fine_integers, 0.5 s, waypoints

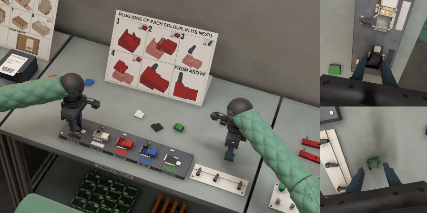R 806 -279 48, 0 0 -100, 100 7 0, 49. L 697 295 40, 0 0 -100, -100 5 0, 35. Base. Camera -426 -402 1532, 65 21 -73, 36 -93 5
80564,-27916,4821,21449,22950,-24,4856,69703,29469,3957,-21666,22739,46,3467,0,0,0

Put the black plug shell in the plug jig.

80684,-27910,1853,21448,22948,-26,2256,69709,29551,3907,-21667,22754,58,4967,-4,1,4
